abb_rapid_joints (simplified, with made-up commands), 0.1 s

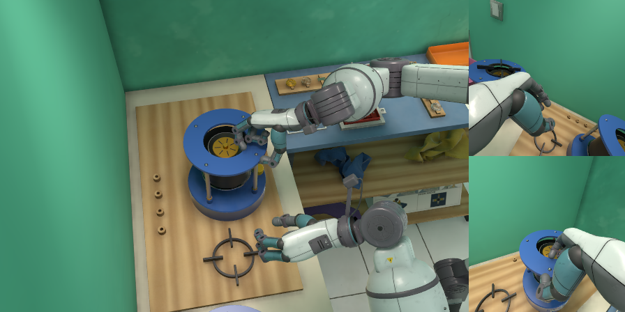R joints 68 45 -31 121 25 -93 87, 763 -242 1042, 37 29 -88, 76 -64 10, 26, tips 26 26 134, 25 90 136, 9 56 78. L joints 76 28 -49 124 13 -92 116, 745 -11 1079, 49 -59 -64, -77 -64 1, 29, tips 22 -33 153, 30 -83 155, 6 -83 155. Torso joints 443. Base. Camera 852 490 2049, -3 -59 -81, -100 7 -1
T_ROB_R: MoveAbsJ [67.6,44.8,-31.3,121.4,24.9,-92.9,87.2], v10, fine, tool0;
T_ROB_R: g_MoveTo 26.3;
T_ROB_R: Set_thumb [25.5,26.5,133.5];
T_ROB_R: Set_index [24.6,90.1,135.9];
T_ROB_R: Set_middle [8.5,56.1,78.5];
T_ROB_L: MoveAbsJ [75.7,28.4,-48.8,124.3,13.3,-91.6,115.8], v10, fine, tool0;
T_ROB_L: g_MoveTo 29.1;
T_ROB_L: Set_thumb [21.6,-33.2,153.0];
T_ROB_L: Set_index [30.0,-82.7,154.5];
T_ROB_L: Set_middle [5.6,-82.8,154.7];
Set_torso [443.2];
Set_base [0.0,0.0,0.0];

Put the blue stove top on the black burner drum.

T_ROB_R: MoveAbsJ [67.5,44.8,-31.4,121.5,24.7,-92.8,87.2], v10, fine, tool0;
T_ROB_R: g_MoveTo 11.2;
T_ROB_R: Set_thumb [26.0,35.5,131.5];
T_ROB_R: Set_index [26.6,79.1,130.9];
T_ROB_R: Set_middle [8.6,55.7,78.8];
T_ROB_L: g_MoveTo 29.0;
T_ROB_L: Set_thumb [22.1,-33.2,152.9];
T_ROB_L: Set_index [30.4,-82.3,154.5];
T_ROB_L: Set_middle [5.6,-83.5,154.8];
